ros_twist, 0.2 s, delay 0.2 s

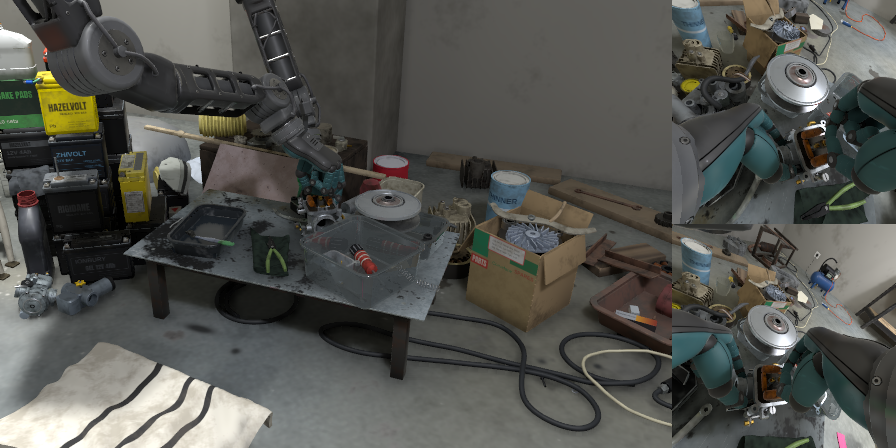R 487 15 101, 1 0 -100, 95 -31 1, 0, tips 17 42 105, 19 52 107, 7 45 63, -10 43 56. L 479 66 59, -28 -69 -66, -89 -8 45, 18, tips 14 -24 125, 15 -68 125, 7 -45 63, -10 -43 56. Base. Camera 459 -1126 639, 4 89 -46, 100 -4 2

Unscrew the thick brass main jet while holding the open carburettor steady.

right_twist: {linear: {x: 0.004, y: 0.005, z: -0.002}, angular: {x: 0.00, y: -0.01, z: 1.74}}
right_gripper: {position: 0.000}
right_thumb: {thumb_x: 0.000, thumb_y: 0.000, thumb_z: 0.000}
right_index: {index_x: 0.000, index_y: 0.000, index_z: 0.000}
right_middle: {middle_x: 0.000, middle_y: 0.000, middle_z: 0.000}
right_ring: {ring_x: 0.000, ring_y: 0.000, ring_z: 0.000}
left_twist: {linear: {x: 0.000, y: 0.000, z: 0.000}, angular: {x: 0.00, y: 0.00, z: 0.00}}
left_gripper: {position: 0.002}
left_thumb: {thumb_x: 0.000, thumb_y: 0.000, thumb_z: 0.000}
left_index: {index_x: 0.000, index_y: 0.000, index_z: 0.000}
left_middle: {middle_x: 0.000, middle_y: 0.000, middle_z: 0.000}
left_ring: {ring_x: 0.000, ring_y: 0.000, ring_z: 0.000}
cmd_vel: {linear: {x: 0.000, y: 0.000}, angular: {z: 0.00}}
